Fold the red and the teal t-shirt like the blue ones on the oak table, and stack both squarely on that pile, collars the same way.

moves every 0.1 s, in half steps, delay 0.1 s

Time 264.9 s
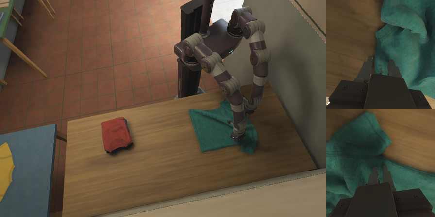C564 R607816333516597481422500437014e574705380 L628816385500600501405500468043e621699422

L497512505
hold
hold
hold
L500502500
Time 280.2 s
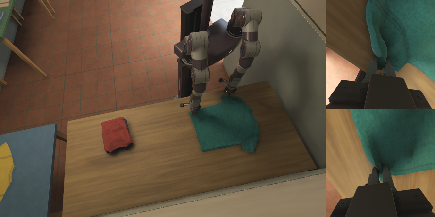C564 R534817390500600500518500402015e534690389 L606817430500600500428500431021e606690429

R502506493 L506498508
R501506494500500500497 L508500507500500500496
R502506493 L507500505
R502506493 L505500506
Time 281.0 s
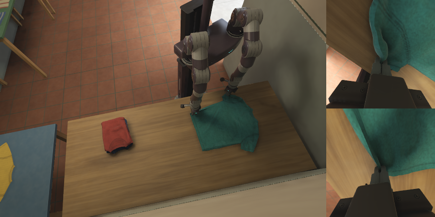C564 R534817388500600500518500402005e535690389 L608817432500600500428500431006e608690429

hold
hold
hold
hold
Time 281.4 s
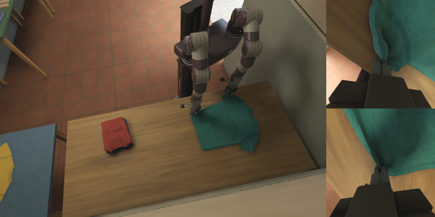C564 R534817388500600500518500402005e535690389 L608817432500600500428500431006e608690429

hold
hold
hold
hold
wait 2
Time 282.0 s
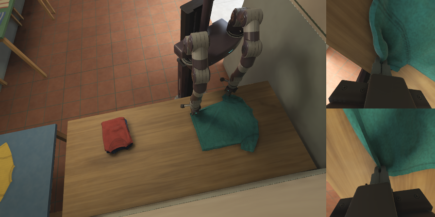C564 R534817388500600500518500402005e535690389 L608817432500600500428500431006e608690429

hold
hold
hold
L501500502
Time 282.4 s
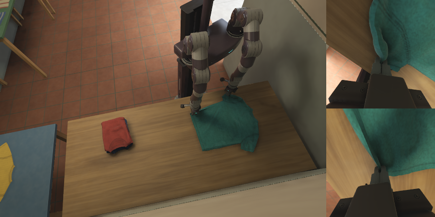C564 R534817388500600500518500402005e535690389 L608817432500600500428500431006e608690429

hold
hold
hold
hold
hold
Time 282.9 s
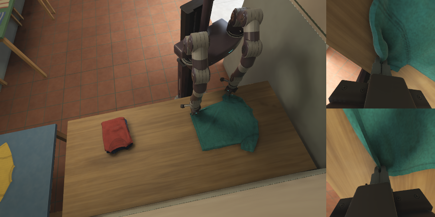C564 R534817388500600500518500402005e535690389 L608817432500600500428500431006e608690429

hold
hold
hold
hold
hold
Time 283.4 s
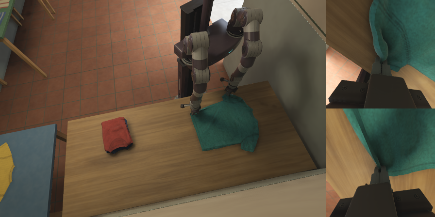C564 R534817388500600500518500402005e535690389 L608817432500600500428500431006e608690429

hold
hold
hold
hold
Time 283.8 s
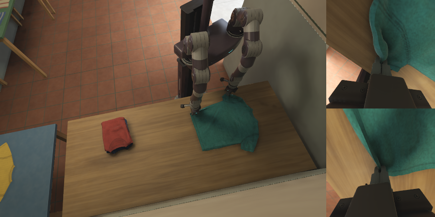C564 R534817388500600500518500402005e535690389 L608817432500600500428500431006e608690429

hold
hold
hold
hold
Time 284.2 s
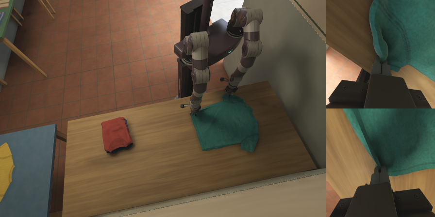C564 R534817388500600500518500402005e535690389 L608817432500600500428500431006e608690429

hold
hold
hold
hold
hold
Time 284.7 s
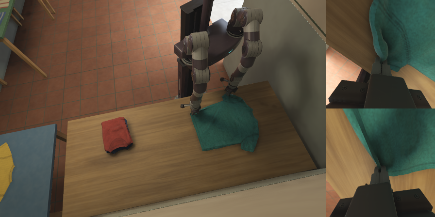C564 R534817388500600500518500402005e535690389 L608817432500600500428500431006e608690429

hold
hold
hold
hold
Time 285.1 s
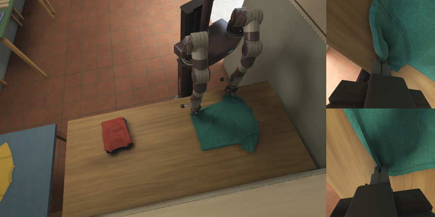C564 R534817388500600500518500402005e535690389 L608817432500600500428500431006e608690429

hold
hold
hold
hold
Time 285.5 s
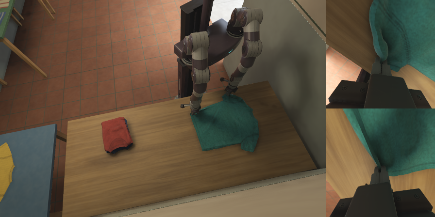C564 R534817388500600500518500402005e535690389 L608817432500600500428500431006e608690429

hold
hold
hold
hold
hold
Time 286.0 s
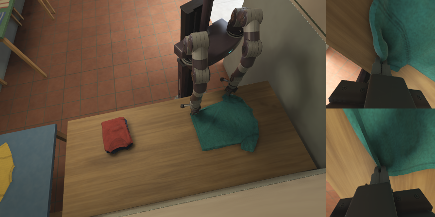C564 R534817388500600500518500402005e535690389 L608817432500600500428500431006e608690429

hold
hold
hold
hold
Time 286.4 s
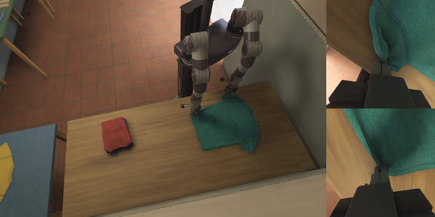C564 R534817388500600500518500402005e535690389 L608817432500600500428500431006e608690429

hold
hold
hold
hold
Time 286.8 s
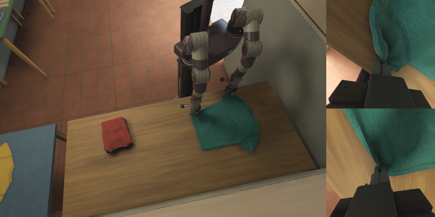C564 R534817388500600500518499402005e535690389 L608817432500600500428500431006e608690429

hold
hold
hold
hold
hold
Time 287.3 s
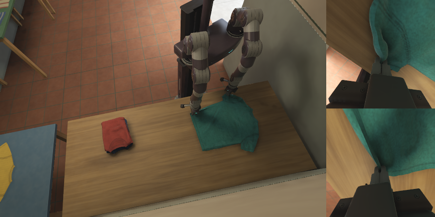C564 R534817388500600500518500402005e535690389 L608817432500600500428500431006e608690429

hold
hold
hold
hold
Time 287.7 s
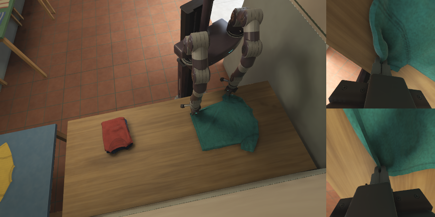C564 R534817388500600500518500402005e535690389 L608817432500600500428500431006e608690429

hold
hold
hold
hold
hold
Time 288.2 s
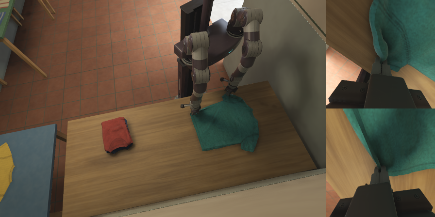C564 R534817388500600500518499402005e535690389 L608817432500600500428500431006e608690429

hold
R500500500 L502478496500492500500
R500494497 L501458489500484500500
R500488497 L502454486500480500500
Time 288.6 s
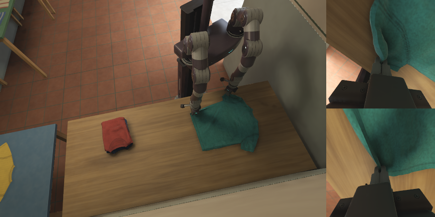C564 R534817388500600500518500402005e535690389 L608815431500600500429500429006e608688429

R500484500 L501454489500480500500
R502482499 L501452489500482500500
R502484499 L503454488500482500500
R502488496 L503462482500478500500
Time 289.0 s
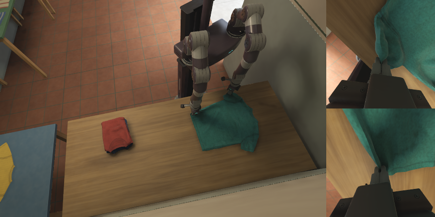C564 R534814387500600500518500402005e535687389 L608805428500600500440500420006e608677430

R502492496 L504470473500474500500
R502494496 L505474471500474500500
R501492494 L503474472500474500500
R501492494 L503472475500474500500
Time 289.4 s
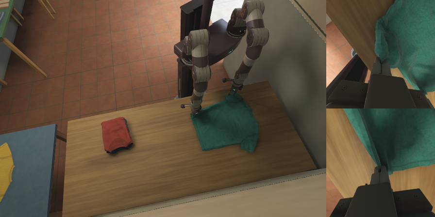C564 R535813386500600500518500402005e535685389 L609798422500600500456500410006e609671431

R502492496 L504472473500476500500
R502494496 L506472472500476500500
R502494496e502496490 L505474471500474500500
R502494496e502496486 L505482468500474500500
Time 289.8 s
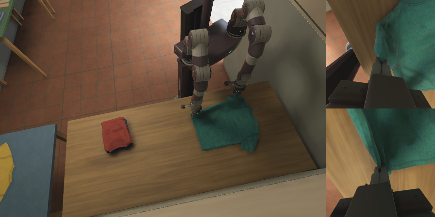C564 R535811384500600500518500402005e535684389 L609792415500600500475500403006e609666431

R502496493e501498489 L505492465500474500500
R502498496 L507496464500474500500
R502496496 L505494465500474500500
R501496494 L505492465499476498500
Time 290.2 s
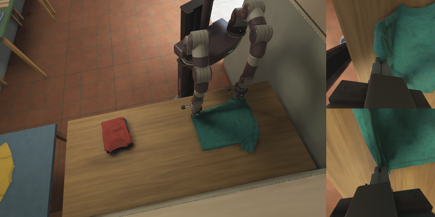C564 R535811383500600500518500402005e535684386 L610790407500600501495501400006e610665429

R502496493 L505494465499476498500
R503496495 L506494462498474501500
R502496496 L507496464498474501500
R502498496e502500486 L507504464500474500500
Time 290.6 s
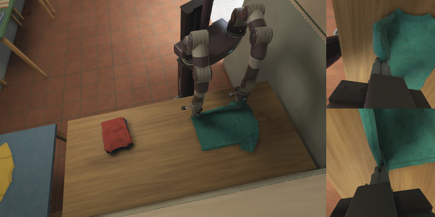C564 R536810381500600500518500402005e535683386 L611789398500600500514500401006e610667427

R502500496e502502483 L507514464500474500500
R500502497 L508518463499474498500
R502500496 L508516463497474500500
R502500496 L507516464497476500500
